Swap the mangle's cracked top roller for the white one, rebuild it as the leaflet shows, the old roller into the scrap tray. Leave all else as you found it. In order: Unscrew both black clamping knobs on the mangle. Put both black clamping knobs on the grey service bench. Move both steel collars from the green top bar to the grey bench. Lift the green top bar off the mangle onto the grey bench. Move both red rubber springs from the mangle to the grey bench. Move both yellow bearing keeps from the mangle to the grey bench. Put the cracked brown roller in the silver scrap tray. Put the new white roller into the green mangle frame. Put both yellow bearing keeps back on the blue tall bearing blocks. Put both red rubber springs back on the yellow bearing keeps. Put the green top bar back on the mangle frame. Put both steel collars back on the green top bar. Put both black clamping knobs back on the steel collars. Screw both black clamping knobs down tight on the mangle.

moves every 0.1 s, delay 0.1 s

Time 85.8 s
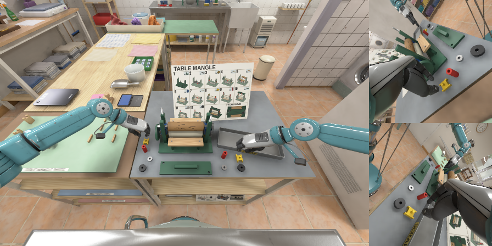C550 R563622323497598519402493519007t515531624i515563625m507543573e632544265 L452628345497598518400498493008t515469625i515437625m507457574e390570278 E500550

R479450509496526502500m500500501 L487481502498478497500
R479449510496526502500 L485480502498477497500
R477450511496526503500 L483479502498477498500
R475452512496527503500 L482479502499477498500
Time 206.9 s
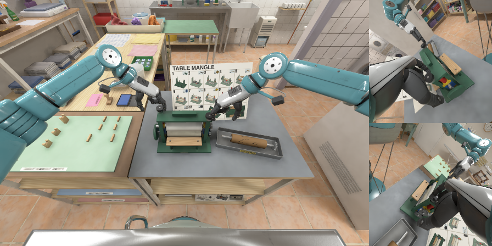C550 R538596340501600499400501499043t515505624i517581625m506543574e610544293 L470596353500600500400500500049t514496624i516408624m506456575e407557299 E500550

R490500516i497511499
R495500514i497510499 Li499508501
R499500509i496503499 Li499509501
Ri496498500 Lt501500500
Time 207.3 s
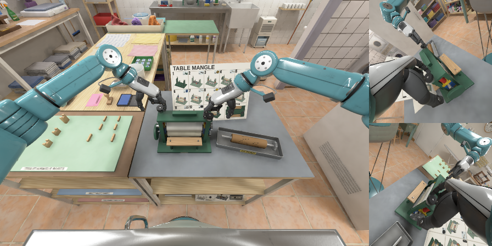C550 R535596343501600499400501499050t515505623i517595624m506543574e607544295 L471596353501600499400501501049t514496624i516407624m506456575e407557298 E500550

Ri496496500 Li499510500
Ri497495500 Li499510500
Rt499500500i498493501
Ri499492501 Li499511500
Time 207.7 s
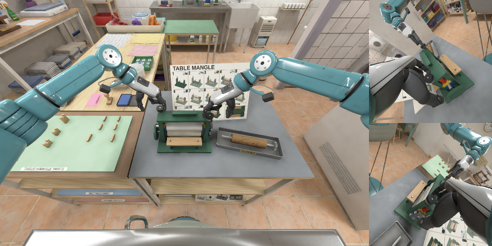C550 R534596343501600499400501499050t515505624i514596623m506543574e607544296 L471596353501600499400501501049t515496624i516409624m506456575e407557298 E500550

Ri500491501
Ri500490501 Li499511500
R503500505i500490501 L495500500
R506500511i501489501 L490501496i499512500
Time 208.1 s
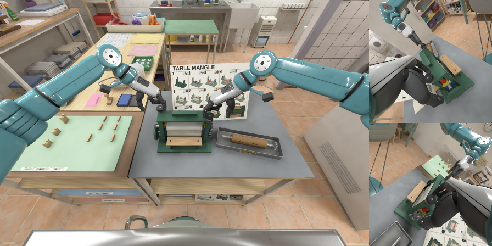C550 R534596343500600499400500499049t514505624i514594624m506543574e606544296 L471596352501600499400501501049t515496624i515409624m506456575e407557298 E500550

R510500514i501488501 L485501495
R515500511i501486500 L481501499i500513500
R518500505i502485500 L482500505
R519500498i503485500e511497492 L486500511i498507500
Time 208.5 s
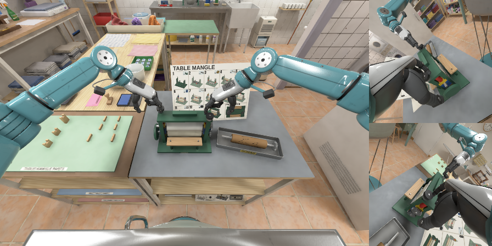C550 R538596348500600500400500500048t514505623i512592623m506543574e607544296 L466596351501600500400501501044t515496624i516418624m506456575e403557296 E500550

R516501490e513496491 L493500512i499497500
R510501485i503496501 L498499513i500491500
R502499486i500506501 L503499514i500491500
R496500487t501500500i500509501 L509500512i500493500
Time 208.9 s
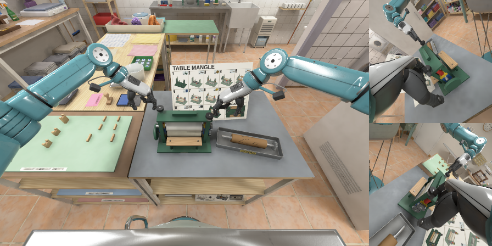C550 R543596343501600500400501500042t514505623i516580624m506543574e612543292 L462595356501600500400501500044t515496624i515417624m506456575e407556298 E500550

R491500490i499508500 L514501507i500493500
R487500494i499507500 L517501500i500492500e507497504
R484500500i499508499 L517501493i501490500
R484500506i498511499 L513501487i502489500
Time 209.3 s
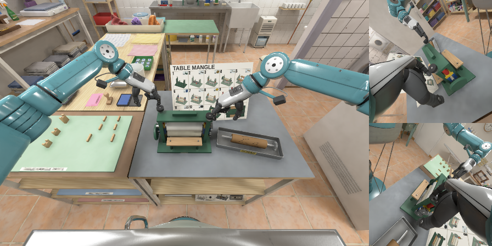C550 R539596339501600499400501499043t515505624i517581625m506543574e611543292 L467596359500600500400500499046t515496624i513415624m506456575e410555300 E500550

R487500513i497513499 L507501482i504493499
R493499518i497511499 L498501483i504499500
R500499521i496506499 L492502487i503503500
R508500517i496499499 L488502491i501505501
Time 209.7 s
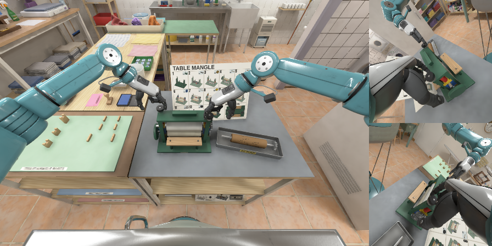C550 R535596344501600499400501499051t515505624i516597624m506543574e606544296 L470596353501600500400501500052t515496624i516402623m506456575e406557298 E500550

R514500511i497495500 L485501495i501508501
R516500504i499493500 L483501501t499500500i500511501
R516500498t499500500i500490501 L485501509t501500500i499513501
R514501492i503488502 L490501515i497512501
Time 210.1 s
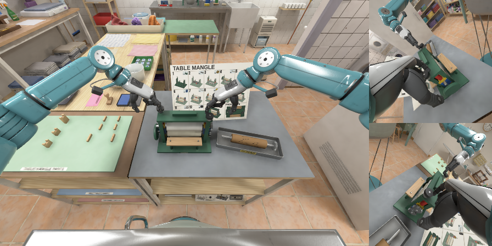C550 R540596348501600500400501500051t515505624i511598622m506543574e608544295 L464596351501600499400501501050t514496624i520406624m506456575e403557296 E500550

R509501486i503488502 L497499517t501500500i496508500
R502502481t499500500i504491501e510497492 L505499514i497502500
R495502481 L510500510i497498500
R490500487 L513501506i498496500
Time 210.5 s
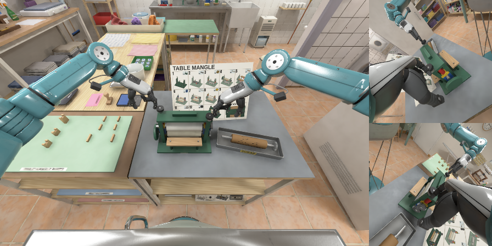C550 R542596342500600500400500500044t514505624i515584624m506543574e612543291 L463596358501600500400501501044t515496624i516419624m506456575e408556299 E500550

R487500494t501500500i501503500 L516501504i498492500
R485500501i500506501 L518500502i499490500
R484499505i499508501 L518496500i501488500
R483498506i498511500 L514488499i502490500
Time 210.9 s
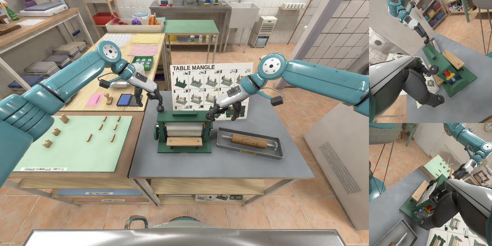C550 R537596340501600499400501499043t515505624i518582625m506543574e609544293 L470595359501600500400501500046t515496624i513414624m506456575e413555302 E500550

R484494507i497510499 L510488499i501497500
R488487507i497508499 L510497496i501501500
R491487505i498501500 L511504492i501503500
R492496504i500498500 L511503490i500502500
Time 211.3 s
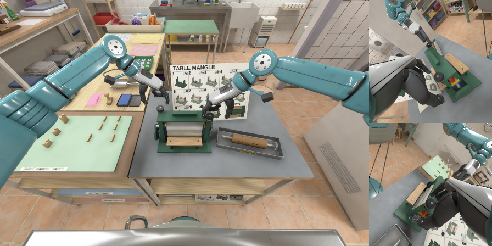C550 R532593342501600500400501500049t515505624i515593624m506543574e606542296 L475593358500600500400500500049t515496624i515409624m506456575e414555302 E500550

R492503505i500496500 L508501492
R492504505 L505502496
R493502505
hold
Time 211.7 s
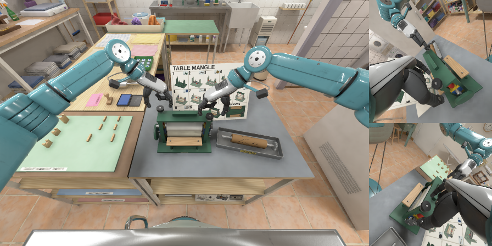C550 R528593344501600500400501500047t515505624i515590624m506543574e603543298 L478593355500600500400500500048t515496624i515410624m506456575e413556301 E500550

R498501501
hold
hold
hold
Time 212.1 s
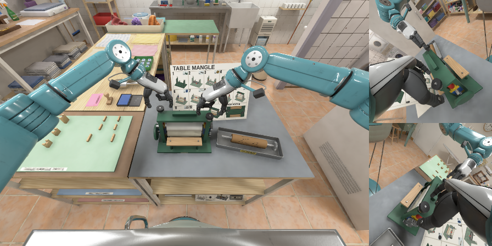C550 R527593344501600500400501500047t515505624i515589624m506543574e602543299 L478593355500600500400500500048t515496624i515410624m506456575e413556302 E500550

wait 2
R500500500500498500500t500502496i500495492 L500500500500495500500t500498496i500505492e494497498
R500500500500496500500t500507490i501489484 L500500500500488500500t500493490i501511484
R500500500500492500500t501511484i501489485 L499500499500477501500t500489484i501511485
R500500499500488500500t501510486i500497492e492499505 L500501499500466501500t500490486i500503492
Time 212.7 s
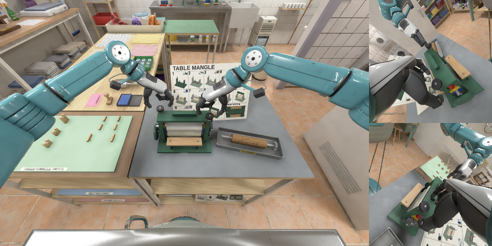C550 R528593344501600500400501496037t515510618i515580613m506543574e601543299 L478593355500600500401500488038t516491618i515420613m506456575e409555300 E500550

R499501499500484500500t500504492i500498497 L500501499501459500500t500496492i500502497
R499501500500480500500t499499501i500500499 L500500499501455499500t499501501i500500499
R499501500500477500500t500502500i501495498m500500499 L500500499500453499500t500498500i501505498m500500498
R499501500500475500500t500501499i500499499m500500501 L500500500500453499500t500498499i500500499m500501500
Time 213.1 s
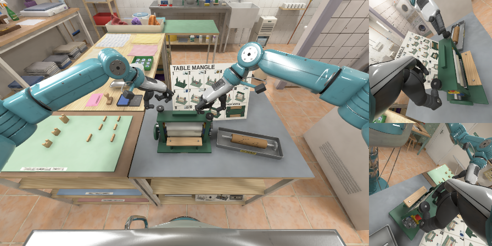C550 R527594344500600500405500470030t515515608i516577608m506543574e595544303 L478594355500600500425500434031t515485608i516423608m506456574e402555296 E500550

R499501500500474500500t501505497i501497499m500500499 L500500500500453500500t501495497i500502499m500500499
R500502500500475500500t501506498i501496499m500500497 L500500500500452500500t501500499i500499501m500500501
R500503500500479500500t500499500i500501501m500500501 L500501500501452500500
R500504500500484500500m500500502e483497505 L500501500501453501500
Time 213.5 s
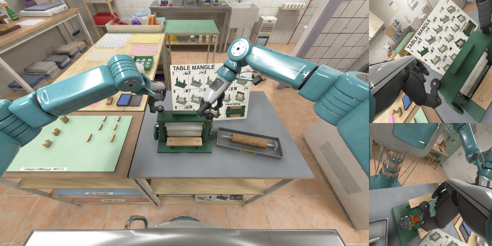C550 R527594344500600500422500438022t516521606i517573606m506544572e584545306 L477594354500600500485500401027t516482606i516424607m506456574e409557299 E500550

R500507500500491500500m500500502 L500501499500455501500
R500510500 L500502499500460501500e534502512
R500512500 L500508499499473501500
R500509500 L500514500499487501500
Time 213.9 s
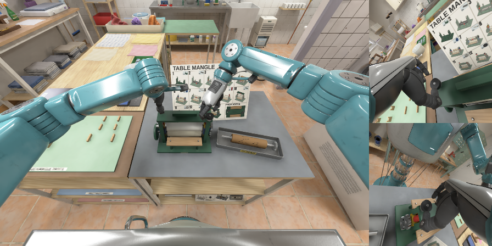C550 R527597344499600500429499429027t516517607i516576608m506543574e581546307 L477595354500600501544501410028t516483607i516424608m506456574e422559304 E500550

R499506500 L499514500
R499504500 L499510499500499500500
L500505499
L501502500
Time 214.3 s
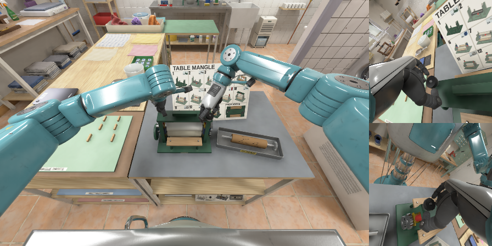C550 R527600344500600500429499430028t516517607i516576608m506543574e581547307 L477600354500600500550500413028t516483607i516424608m506456574e423561303 E500550

hold
hold
hold
Rt500505500i500495500 Lt500495500i500505500
hold
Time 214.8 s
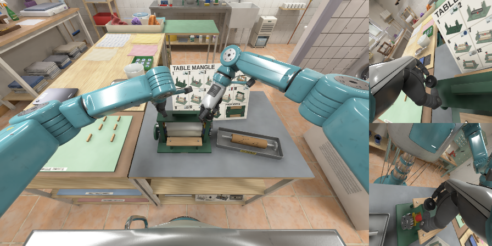C550 R527600344500600500429499430027t516518607i516575608m506543574e581547307 L477600354500600500550500413027t516482607i516424608m506456574e423561303 E500550

Rt501505500i501495500 Lt500495500i500505500
Ri501495500 Li501505500
Ri501495500 Li501505500
Rt500501500i500495500 Lt501499500i501505500
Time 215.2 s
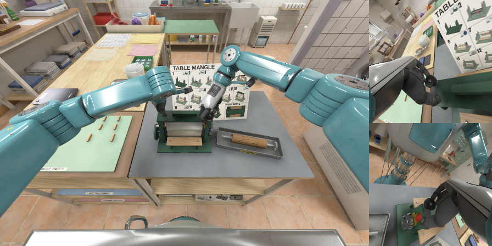C550 R527600344500600500429500430018t517523607i517568608m506543574e581547307 L477600354500600500550500413019t516477607i517431608m506456574e423561303 E500550

Rt499496500i500495500 Lt500503499i500501499
Rt500500499i500499499 Lt500501499i500502498m500500498
R501500500t500504498i501497498m500500498 Lt500498499i501504498m500500497
Rt501507498i501495497m500500497 Lt500495499i501506498m500500497
Rm500500497 Lt500495499i501507498m500500497
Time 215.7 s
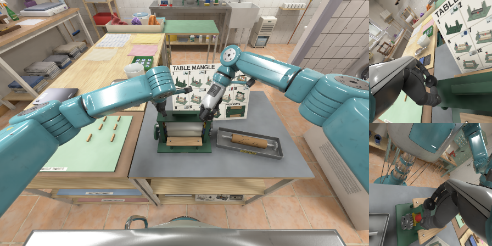C550 R527600344500600500429500430016t517524606i518566607m506543573e582547307 L477600354500600500550500413018t517477606i517432607m506456572e423561303 E500550

Rt500506499i501493498m500500497 Lt501495499i501507498m500500497
R500500500500505500500m500500497 L501500499500505500500i501507498m500500497
R500500500500513500500m500500497 L501500500500514500500m500500497
R501500500500524500500m500500497 L500500500500525500500t500496499m500500497
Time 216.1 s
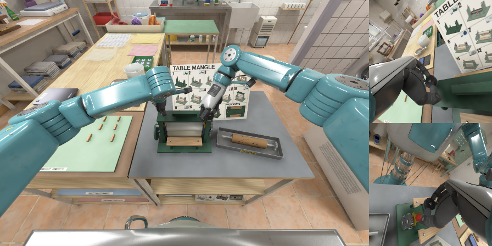C550 R527600344500600500425500434015t517525606i517566608m506544569e584547306 L477600354500600500545500411016t517475606i517433608m506456569e421561303 E500550

R501500500500535500500 L500500501500536500500i501508497m500500497
R501500500500542500500t501505498m500500497e540496483 L500500501500542500500m500500497e466492488
R501500500500545500500 L501501501500544500500m500500497
R501500501500545501500m500500497 L501501501500544500500t499496498
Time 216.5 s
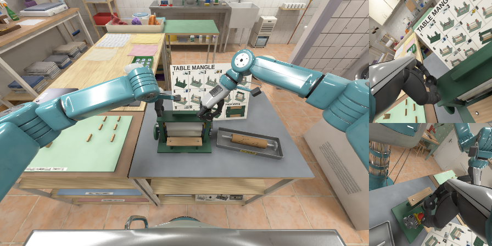C550 R527600344501600500402501480015t516525607i518566608m506544566e599546300 L477600355499600500494500400016t518475607i517433608m506456565e408559298 E500550

R501500501500545501500 L500501501500544499500m500499498
R501500500500543501500e520483488 L500501501500543499500
R501500500500541501500m500501499 L500500501500541500500
R501501499499540500500e508501494 L500500502500540500500
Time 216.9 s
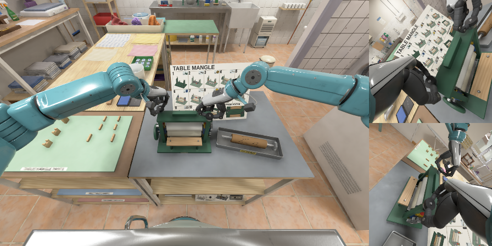C550 R528600345501600500409500542014t516526607i518566608m506544564e608540295 L478600355500600500436500424016t518475606i517434608m506455563e402556296 E500550

R501501499499542500500 L501500502500542500500
R501501500500544500500 L501500501500544500500
R501501500500545500500 L501500501500545500500
R502501500500546500500 L502500500499546500500
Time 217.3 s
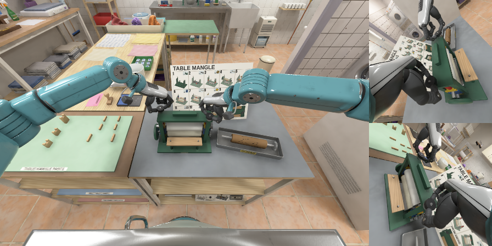C550 R528600344500600500450500586015t514526607i518567608m506545563e607544296 L478600355500600501403500474016t520475607i517434608m506455563e408556299 E500550

R500501500500546500500 L502500499499546500500
R499500499500543500500t505504498i501492497 L502500499500543500500t495495497
R498500499500535500500 L502500501500535500500
R500501500500525499500 L502500500499525501500
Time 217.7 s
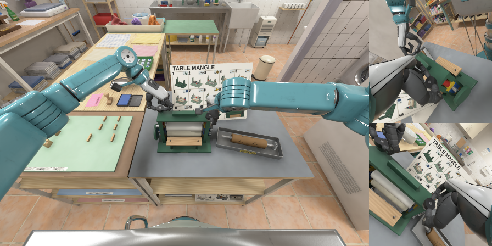C550 R528600344499600500510500600015t515526607i518567608m506545563e597547301 L478600355501600501406500535016t520475607i517434608m506455563e425554306 E500550

R501501500500513499500 L502500499499513501500
R500501500499505499500
hold
L502500499500501501500
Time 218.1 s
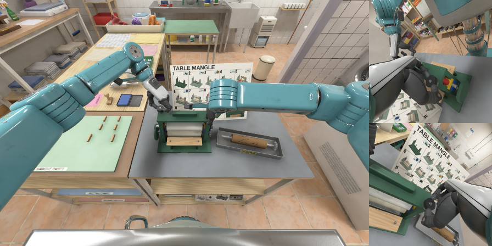C550 R528600344499600501525500597015t515525607i517567608m506545563e594548303 L478600355501600500413501549016t520475607i517434608m506455563e429553307 E500550

hold
Lt494495497
Ri501493497 Lt495496497
Rt501502499i500497499 Lt498498499i501503499
Rt500499500i500500501 Lt500501500i500499500
Ri500501500
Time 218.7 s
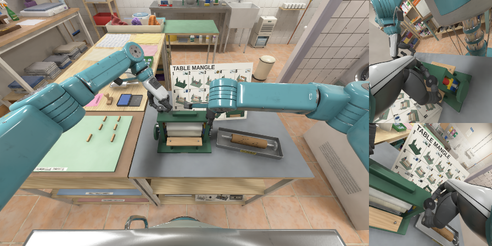C550 R528600344499600501525500597015t515525607i517567608m506545563e594548303 L478600355501600501413500550016t520475607i517434608m506455563e429553307 E500550

Rt500498500i500502500 Lt499502500i499498500
Rt501497500i500502499 Lt499502500i500497500
Rt500495500i499504499 Lt499504500i500496500
Rt500492500i499508499m500499505 L500500499t498508500i499492500m500501505
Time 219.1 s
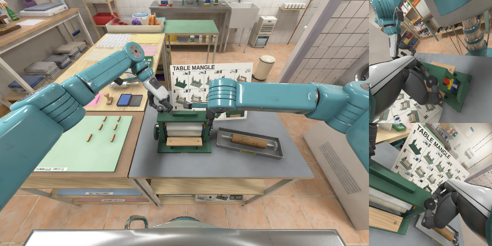C550 R528600344500600500526500597019t515523607i517569608m506545563e593548303 L479600355501600501413500550020t520478607i517431608m506455563e429553307 E500550

R501500500t501495500i499506500m500500506 Lt496507499m500501506
Rt502498500m500500506 Lt497502499m500500506
Ri500501500m500500506 Lt498498499m500500506
R500496500m500499505 L500497500m500500505
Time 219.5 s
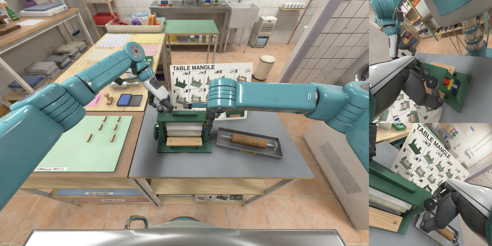C550 R528600344500600500526500597028t516517607i516576608m506544569e593548303 L479600355500600500414500550029t517484607i516424608m506456569e429553307 E500550

R500490500 L500493500m500501504
R502480499m500500502e502486501 L500485500
R505471496 L499477499m500500501
R508473493500493500500 L495475495500497500500m500500501e484488499
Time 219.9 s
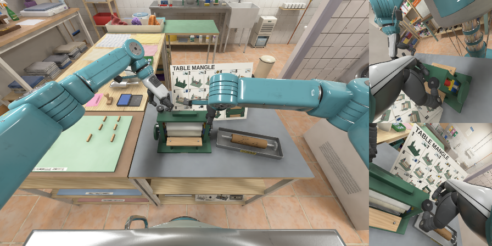C550 R529594344500600500526500597028t516517607i516576608m506543574e595543303 L479595355500600500414500550027t516482606i516424608m506457573e428550307 E500550

R512482490500483500500 L490478490500492500500
R517488486500476500500 L483483483500487500500
R521491483499473500500 L477488476500482500500
R523492482500472500500 L472490471499479500500
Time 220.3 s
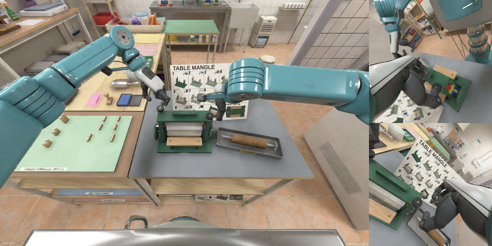C550 R535586339500600500500500600028t516517607i516576608m506544574e609540294 L473587349500600501407499538027t516482606i516424608m506457574e411549302 E500550

R523492481500472500500 L470491468499478500500
R524492480499473500500 L470490468499477500500
R524491481499473500500 L471490468499477500500
R524492481499472500500 L470490468500477500500
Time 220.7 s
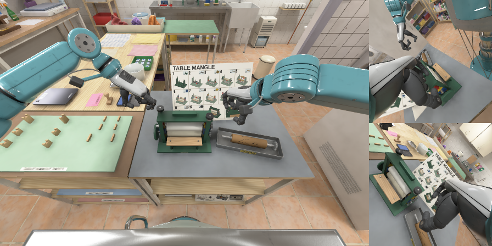C550 R545583330500600500461500592028t516517607i516576608m506544574e624539278 L461582336499600500400499505027t516482606i516424608m506457574e389549287 E500550

R524492481499472500500 L470491468500477500500
R524492481499472500500 L473491471499479500500
R524491482500472500500 L476492474499482500500
R522493484500475500500 L481493480499486500500
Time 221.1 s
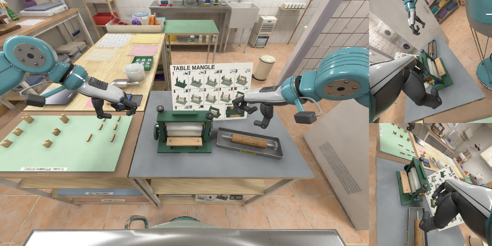C550 R555579322500600500427501568028t516517607i516576608m506544574e632538264 L449578323499600500404499473027t516482606i516424608m506457574e375545268 E500550

R518494486499479500500 L486495486499490500500
R513496490499485500500 L491497491499493500500
R508497494499490500500 L495498495500496500500
R505499497500495499500 L497499498500498500500
